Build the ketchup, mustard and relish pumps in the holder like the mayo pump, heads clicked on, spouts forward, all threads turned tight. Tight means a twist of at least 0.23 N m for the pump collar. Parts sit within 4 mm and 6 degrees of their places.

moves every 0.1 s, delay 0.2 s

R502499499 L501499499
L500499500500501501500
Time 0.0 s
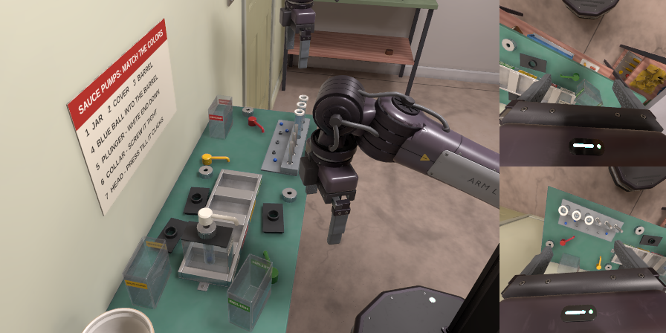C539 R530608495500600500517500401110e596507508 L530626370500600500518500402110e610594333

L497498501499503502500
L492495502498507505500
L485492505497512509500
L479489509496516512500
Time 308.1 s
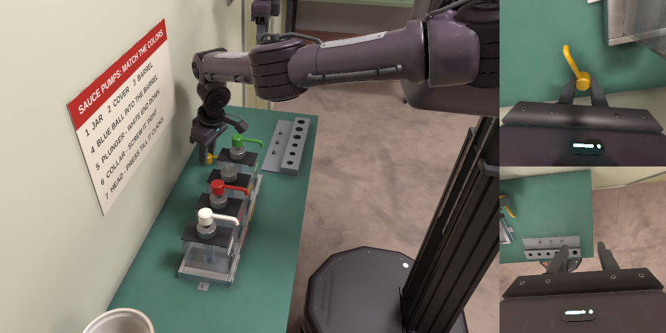C539 R509614529500600500522500597051e578521549 L470670468485598509451500413025e513572401

L505457490500501500500e490478483
L507453484500502500500e489474479
L509453478500503499500
L510454474500503499500
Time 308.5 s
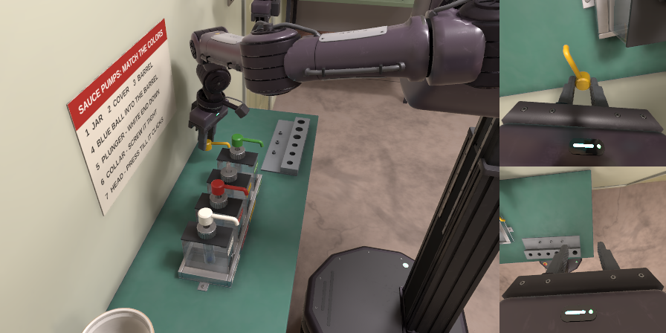C539 R509614529500600500522500597051e578522549 L471655465484598509450500413025e509564393

L511456471499504500500e496469469
L513462467499505500500e500459468
L515469461500505499500e503463464
L518478456500505499500e507472457
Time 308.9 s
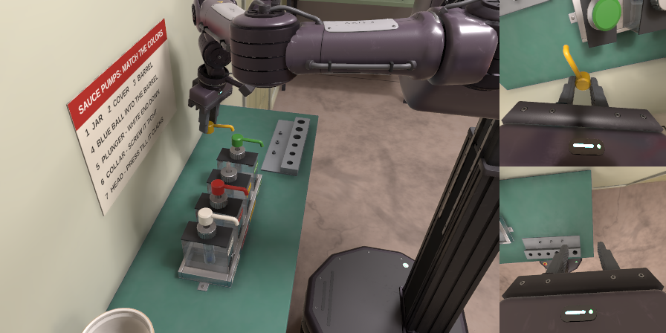C539 R509614529500600500522500597051e578522549 L475633453485598510445500417025e506547375

L518486453500506500500
L518496455500506499500
L515501460500506499500
L513506468499505500500
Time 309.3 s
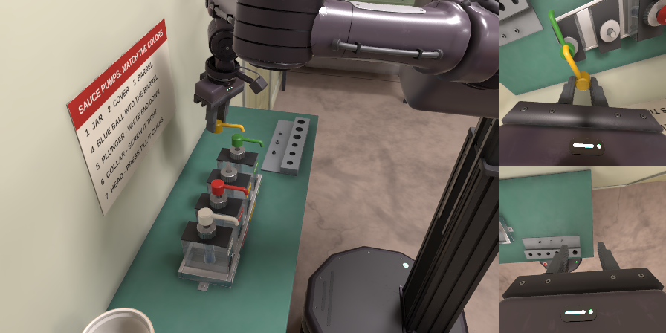C539 R510614529500600500522500597051e578522549 L481625437485598511439500421025e508539359

L510511477499503500500
L506512485
L504510491500501500500
L503507495
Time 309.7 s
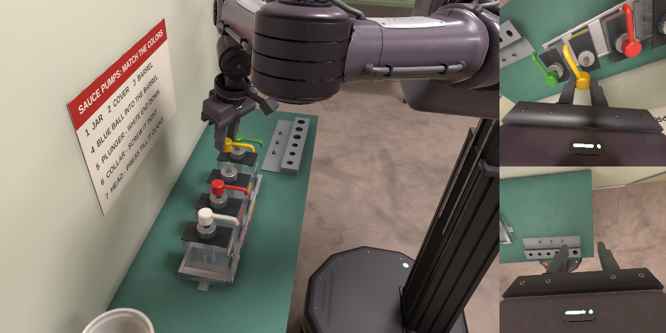C539 R509614529500600500522500597051e578522549 L487628422487598511433500425025e513541345

hold
hold
hold
hold
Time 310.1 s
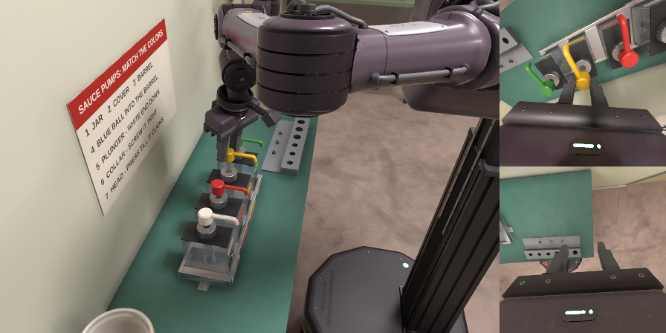C539 R509614529500600500522500597051e578522549 L487631420487598511433500426025e514543343

L500503499
L500507500e498501504
L501508500500500499500e498500504
L501507499
L501506499
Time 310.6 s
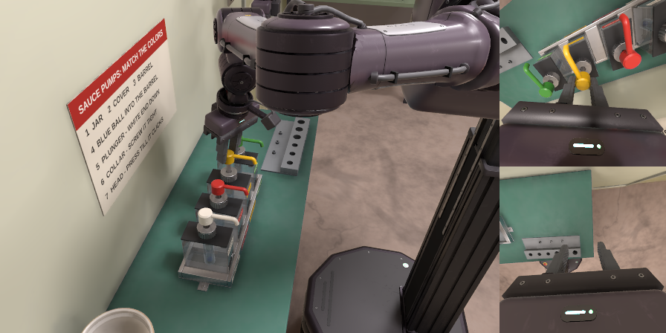C539 R509614529500600500522500597051e578522549 L487634420487599511433500426025e513543344

L502506499
L502509499
L501511498
L501514498
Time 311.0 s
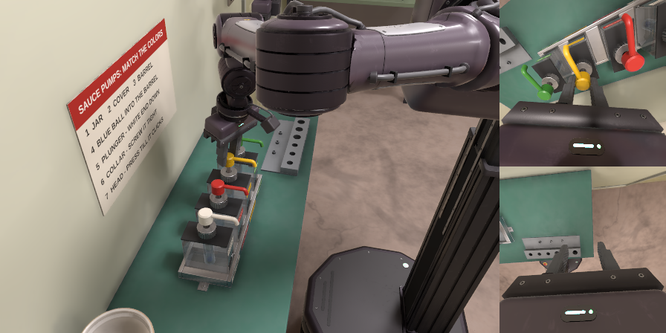C539 R510614529500600500522500597051e578522549 L487635420487598512433500426025e513544344

L501516498
L501518498
L501520498
hold
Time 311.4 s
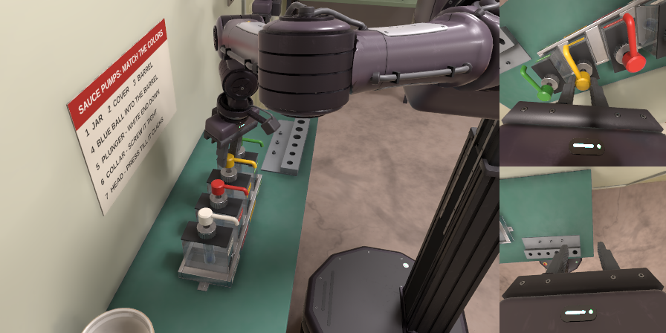C539 R510614529500600500522500597051e578522549 L487636420487598512433500426025e513544344

hold
L501512498
L501509498
L502505498
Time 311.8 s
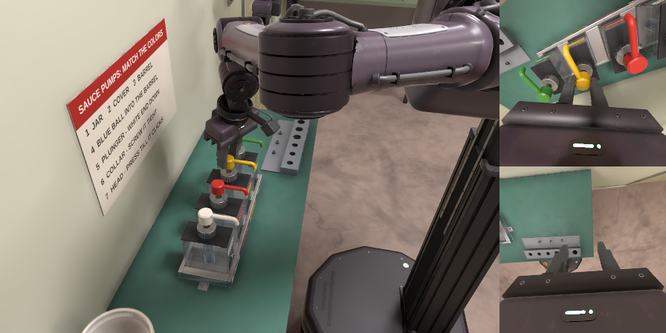C539 R510614529500600500522500597051e578522549 L487636420487598512433500426025e513545345

L502501498
L502500498
hold
hold
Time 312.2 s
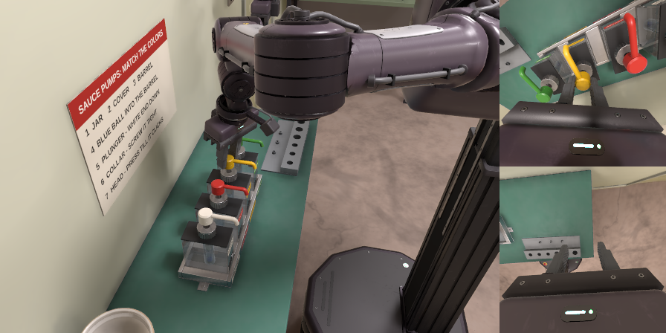C539 R509614529500600500522500597051e578522549 L487636420488599512433500426025e513545344

hold
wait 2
L501500499500500500535
hold
hold
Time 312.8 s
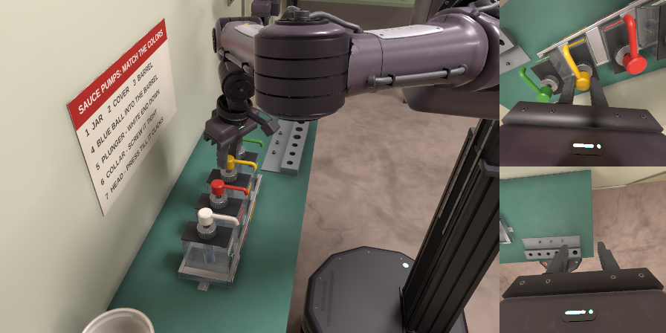C539 R509614529500600500522500597051e578522549 L487636420487599512433500426025e513545344

hold
hold
hold
hold
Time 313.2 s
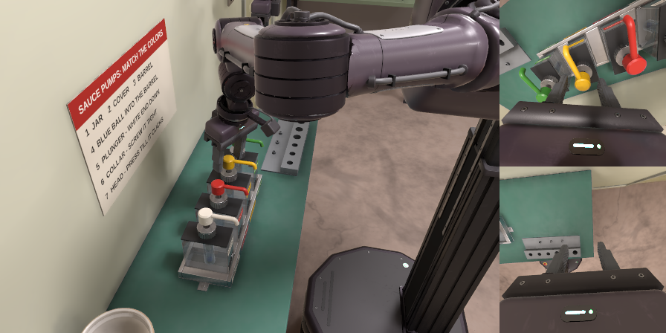C539 R509614529500600500522500597051e578522549 L487637420488599512433500426059e513545344

hold
L500496499
L500491499
L499482499500501500500
L497473498500504500500
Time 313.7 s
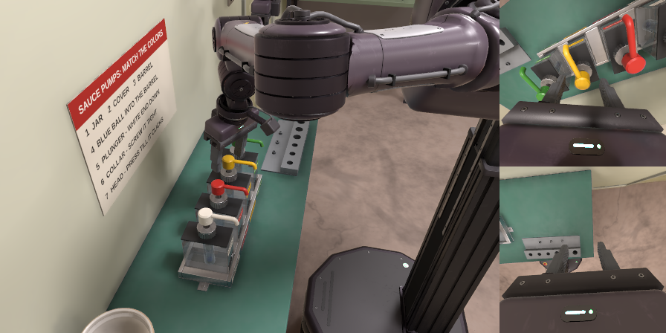C539 R509614529500600500522500597051e578522549 L487635420488599511433500426060e513545344

L493469496499509500500e503484498
L486470495499515499500e503480500
L481475492499521499500e503478504
L477481489499526499500e503480504
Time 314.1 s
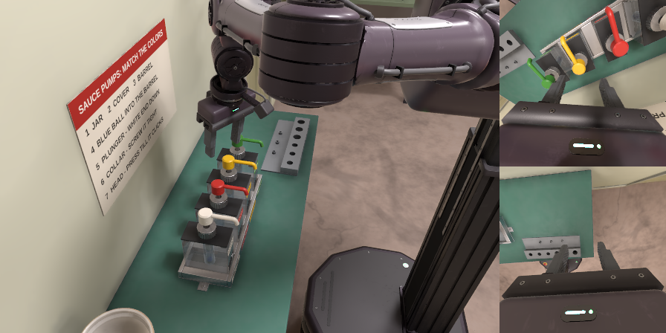C539 R509614529500600500522500597051e578522549 L484624419489599512426500433060e514540342

L477485486498530499500
L478488484498534500500
L481490483498536500500
L485492481497536500500
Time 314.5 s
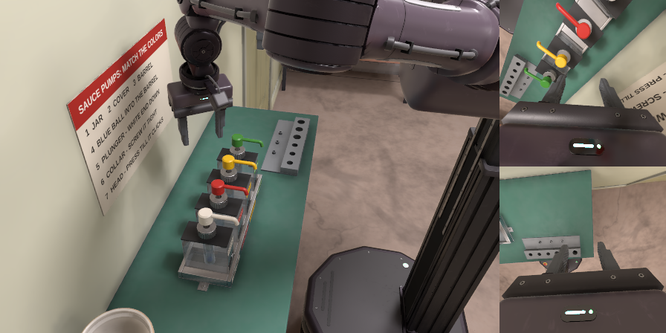C539 R509614529500600500522500597051e578522549 L473615413497599513403500476060e516531344

L489493481497536501500
L493494479498536501500e501488507
L498494478498536501500
L502493477498536501500
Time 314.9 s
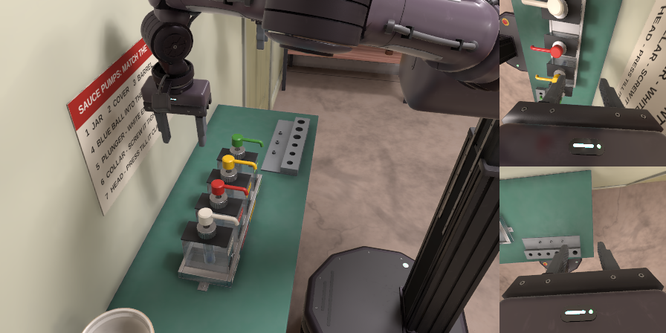C539 R509614529500600500522500597051e578522549 L468613406502599510403500523060e516528346

L506494475498536502500
L509494475498536502500
L513494475498536502500
L517494474499535502500e515490485
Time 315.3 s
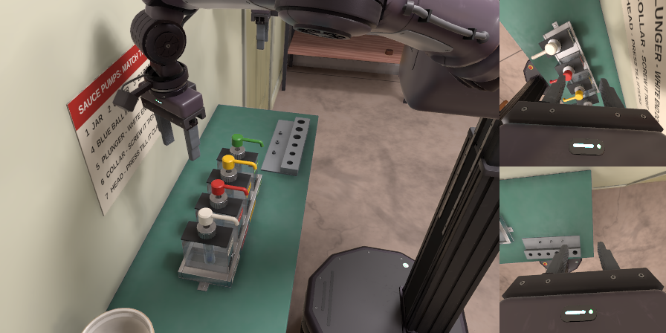C539 R509614529500600500522500597051e578522549 L468610396504600505429499571060e519523344

L521495473499534502500e517495480
L524494474499533502500e518500476
L524495476499530502500
L523496479499526502500
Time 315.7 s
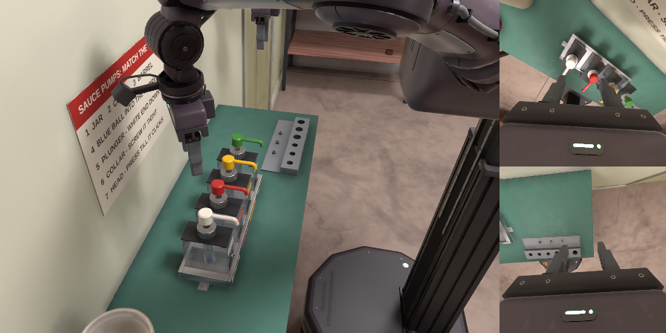C539 R509614529500600500522500597051e578522549 L476608385503600501475499597060e526520336

L521497482500521501500
L518497486500517501500
L514497490500512501500
L510498493500508500500
